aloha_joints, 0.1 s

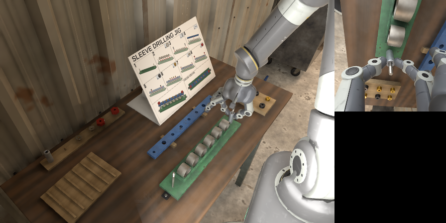R joints 66 27 15 129 -29 24 -37, 318 -349 72, 4 -8 -100, 100 -3 4, 13, tips 0 -19 175, 30 94 176, 0 17 177, -30 95 176. Torso joints 814. Base. Camera 217 410 816, 32 -62 -72, -88 -47 2
[1.155, 0.478, 0.257, 2.247, -0.499, 0.419, -0.640, 0.08, 0.000, -0.019, 0.175, 0.030, 0.094, 0.176, 0.000, 0.017, 0.177, -0.030, 0.095, 0.176, 0.814, 0.000, 0.000, 0.000]

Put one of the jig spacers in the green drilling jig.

[1.152, 0.476, 0.255, 2.250, -0.499, 0.414, -0.636, 0.03, 0.000, -0.018, 0.175, 0.030, 0.094, 0.176, 0.000, 0.015, 0.176, -0.030, 0.096, 0.176, 0.814, 0.000, 0.000, 0.001]
